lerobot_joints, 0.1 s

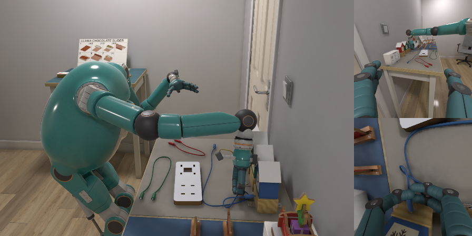R joints 90 71 -56 57 -113 100 100, 588 -537 29, -9 -34 -94, 7 94 -35, 0, tips 0 -6 129, 12 4 130, -12 5 130. L joints 30 28 31 126 -71 84 -137, 403 185 147, 25 -97 -7, -96 -24 -13, 126, tips 0 75 145, 12 -74 147, -12 -74 147. Torso joints 399. Base. Camera 430 -1385 623, -3 93 -37, 100 3 -2
{"right_j1.pos": 90.1, "right_j2.pos": 70.6, "right_j3.pos": -56.0, "right_j4.pos": 57.4, "right_j5.pos": -113.3, "right_j6.pos": 100.1, "right_j7.pos": 99.9, "right_grip.pos": 0, "right_thumb_x.pos": 0.0, "right_thumb_y.pos": -6.0, "right_thumb_z.pos": 128.7, "right_index_x.pos": 11.5, "right_index_y.pos": 3.8, "right_index_z.pos": 130.3, "right_middle_x.pos": -11.5, "right_middle_y.pos": 4.6, "right_middle_z.pos": 130.2, "left_j1.pos": 29.9, "left_j2.pos": 28.4, "left_j3.pos": 30.7, "left_j4.pos": 125.9, "left_j5.pos": -70.5, "left_j6.pos": 84.1, "left_j7.pos": -137.0, "left_grip.pos": 100, "left_thumb_x.pos": 0.0, "left_thumb_y.pos": 75.2, "left_thumb_z.pos": 145.4, "left_index_x.pos": 11.5, "left_index_y.pos": -74.1, "left_index_z.pos": 146.5, "left_middle_x.pos": -11.5, "left_middle_y.pos": -74.1, "left_middle_z.pos": 146.5, "t1.pos": 399.2, "forward.pos": 0.0, "left.pos": 0.0, "turn_left.pos": 0.0}

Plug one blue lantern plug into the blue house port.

{"right_j1.pos": 89.9, "right_j2.pos": 71.2, "right_j3.pos": -55.8, "right_j4.pos": 58.3, "right_j5.pos": -113.1, "right_j6.pos": 99.7, "right_j7.pos": 99.7, "right_grip.pos": 4, "right_thumb_x.pos": 0.0, "right_thumb_y.pos": -15.0, "right_thumb_z.pos": 128.7, "right_index_x.pos": 11.5, "right_index_y.pos": 13.8, "right_index_z.pos": 130.3, "right_middle_x.pos": -11.5, "right_middle_y.pos": 13.6, "right_middle_z.pos": 130.2, "left_j1.pos": 29.9, "left_j2.pos": 28.4, "left_j3.pos": 30.7, "left_j4.pos": 126.0, "left_j5.pos": -70.5, "left_j6.pos": 84.1, "left_j7.pos": -137.0, "left_grip.pos": 100, "left_thumb_x.pos": 0.0, "left_thumb_y.pos": 75.2, "left_thumb_z.pos": 145.4, "left_index_x.pos": 11.5, "left_index_y.pos": -74.1, "left_index_z.pos": 146.5, "left_middle_x.pos": -11.5, "left_middle_y.pos": -74.1, "left_middle_z.pos": 146.5, "t1.pos": 399.2, "forward.pos": 0.1, "left.pos": 0.0, "turn_left.pos": 0.0}
